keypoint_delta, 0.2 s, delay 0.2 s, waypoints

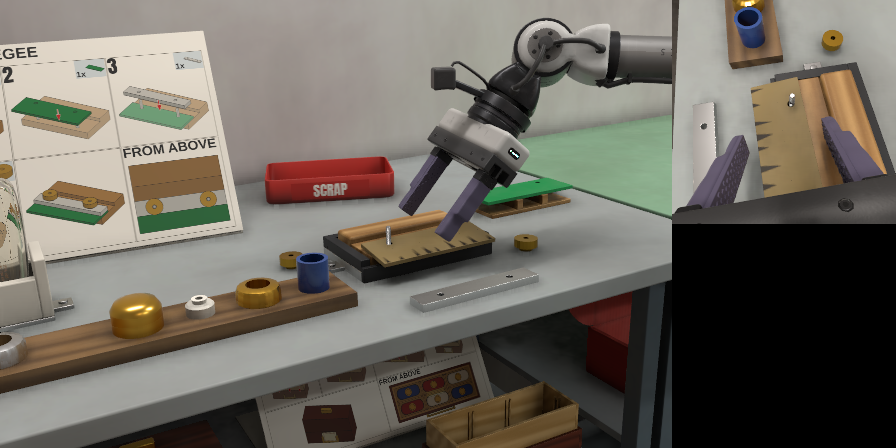R 93 264 829, -61 77 -19, -44 -13 89, 68. Base. Camera 1128, -2 31 95, 100 5 0

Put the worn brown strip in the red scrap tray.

R500519500501499499501501499
